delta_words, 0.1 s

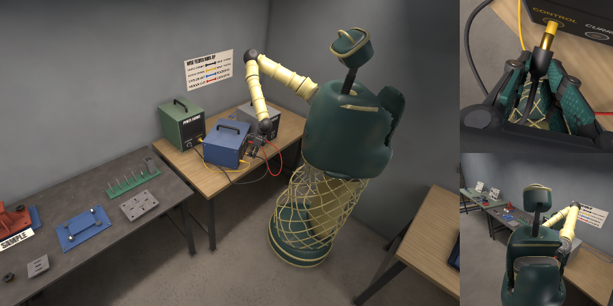R 168 977 1161, -27 96 -7, 31 16 94, 24. Base. Camera 1124, 1 64 77, 100 -1 0

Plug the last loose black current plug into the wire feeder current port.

R right 12 down 21 away 45 tipaway 5 cw 1 tipright 4 close 24 B500500500
